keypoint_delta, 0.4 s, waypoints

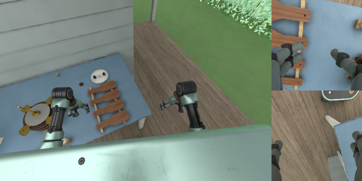R 243 671 264, 0 100 0, -99 0 -10, 126, tips 0 -75 146, 12 74 147, -12 74 147. L -370 710 230, -1 99 -11, -86 -6 -50, 52, tips 0 35 146, 12 -34 147, -12 -34 146. Base. Camera 917, 0 87 50, 100 0 0

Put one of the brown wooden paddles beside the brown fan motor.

R502500499499500500499499499i500500500m500500500 L501499498496500499504501503t500500500i500500500m500500500 B495460483
